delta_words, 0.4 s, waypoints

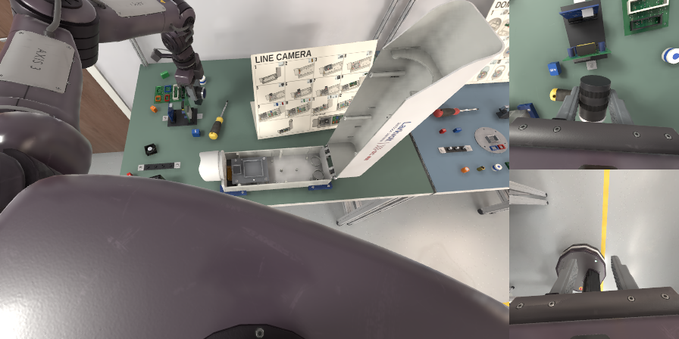R 525 547 -192, 0 100 -1, 18 -1 -98, 50. L -214 613 579, 0 100 0, 18 0 98, 41. Base. Head 20 66. Camera 1600, 0 91 41, 100 0 0

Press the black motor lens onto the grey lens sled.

R left 1 near 1 tipaway 0 L right 21 up 64 near 40 cw 26 close 9 B500500500
